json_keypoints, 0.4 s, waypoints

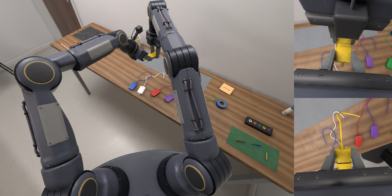R 658 -158 248, 1 -1 -100, -90 -44 0, 38. L 636 -112 253, 32 -64 -69, -90 -44 0, 38. Camera 45 -11 710, 56 -9 -82, -16 -99 0
{"right": {"points": [657.0, -156.1, 368.2, 684.2, -144.9, 248.3, 632.5, -170.4, 248.1]}, "left": {"points": [597.4, -35.0, 336.2, 609.9, -125.2, 252.9, 661.6, -99.6, 252.9]}}

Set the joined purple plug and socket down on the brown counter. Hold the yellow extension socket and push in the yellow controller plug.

{"right": {"points": [654.1, -150.9, 368.4, 676.2, -142.1, 248.5, 634.4, -162.7, 248.4]}, "left": {"points": [597.7, -35.2, 336.1, 615.1, -122.9, 252.8, 657.0, -102.2, 252.8]}}
